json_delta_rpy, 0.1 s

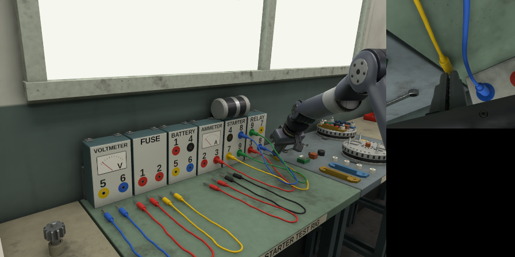R 706 -217 31, 55 -6 -84, 12 99 0, 2. Base. Camera -78 557 423, 85 -44 -28, -45 -89 3

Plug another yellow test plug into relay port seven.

{"arm": {"position": {"x": -3.9, "y": 0.4, "z": -0.3}, "grip": 0.06}}
